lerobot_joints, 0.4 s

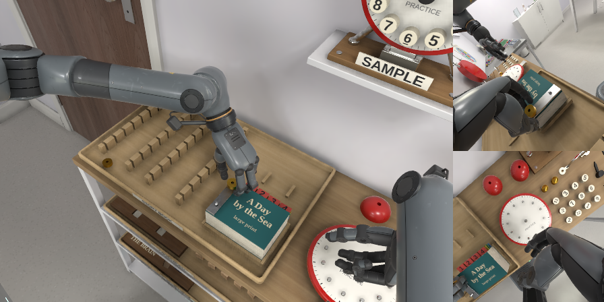R joints 38 74 -36 94 102 -90 95, 534 -314 168, -28 81 -52, 16 -50 -85, 45, tips 17 16 123, 26 78 125, 6 78 124, -13 40 66. L joints 60 33 -61 88 89 -62 -39, 552 -51 98, 0 1 -100, 10 100 1, 33, tips 17 -22 124, 26 -72 124, 6 -72 125, -13 -41 66. Torso joints 639. Base. Camera 193 -340 727, 50 43 -75, 67 -74 2
{"right_j1.pos": 37.7, "right_j2.pos": 74.3, "right_j3.pos": -35.8, "right_j4.pos": 94.0, "right_j5.pos": 102.2, "right_j6.pos": -89.7, "right_j7.pos": 95.2, "right_grip.pos": 47, "right_thumb_x.pos": 16.7, "right_thumb_y.pos": 16.3, "right_thumb_z.pos": 123.2, "right_index_x.pos": 26.4, "right_index_y.pos": 77.8, "right_index_z.pos": 124.7, "right_middle_x.pos": 5.6, "right_middle_y.pos": 77.6, "right_middle_z.pos": 124.3, "right_ring_x.pos": -13.1, "right_ring_y.pos": 40.4, "right_ring_z.pos": 66.4, "left_j1.pos": 59.7, "left_j2.pos": 32.6, "left_j3.pos": -61.1, "left_j4.pos": 87.8, "left_j5.pos": 89.5, "left_j6.pos": -61.8, "left_j7.pos": -39.4, "left_grip.pos": 35, "left_thumb_x.pos": 17.0, "left_thumb_y.pos": -21.8, "left_thumb_z.pos": 123.7, "left_index_x.pos": 25.8, "left_index_y.pos": -71.6, "left_index_z.pos": 124.3, "left_middle_x.pos": 5.6, "left_middle_y.pos": -71.7, "left_middle_z.pos": 124.6, "left_ring_x.pos": -13.2, "left_ring_y.pos": -40.7, "left_ring_z.pos": 66.0, "t1.pos": 638.8, "forward.pos": 0.0, "left.pos": 0.0, "turn_left.pos": 0.0}

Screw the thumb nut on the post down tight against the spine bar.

{"right_j1.pos": 37.8, "right_j2.pos": 74.3, "right_j3.pos": -35.9, "right_j4.pos": 94.0, "right_j5.pos": 102.2, "right_j6.pos": -89.7, "right_j7.pos": 95.2, "right_grip.pos": 47, "right_thumb_x.pos": 16.8, "right_thumb_y.pos": 16.1, "right_thumb_z.pos": 123.2, "right_index_x.pos": 26.1, "right_index_y.pos": 77.9, "right_index_z.pos": 124.6, "right_middle_x.pos": 5.6, "right_middle_y.pos": 77.7, "right_middle_z.pos": 124.3, "right_ring_x.pos": -13.2, "right_ring_y.pos": 40.4, "right_ring_z.pos": 66.5, "left_j1.pos": 52.2, "left_j2.pos": 37.2, "left_j3.pos": -65.6, "left_j4.pos": 104.0, "left_j5.pos": 48.2, "left_j6.pos": -55.0, "left_j7.pos": 23.4, "left_grip.pos": 32, "left_thumb_x.pos": 17.0, "left_thumb_y.pos": -24.8, "left_thumb_z.pos": 123.7, "left_index_x.pos": 25.8, "left_index_y.pos": -70.1, "left_index_z.pos": 124.3, "left_middle_x.pos": 5.6, "left_middle_y.pos": -68.7, "left_middle_z.pos": 124.6, "left_ring_x.pos": -13.2, "left_ring_y.pos": -40.6, "left_ring_z.pos": 66.6, "t1.pos": 638.8, "forward.pos": 0.2, "left.pos": 0.0, "turn_left.pos": 0.0}
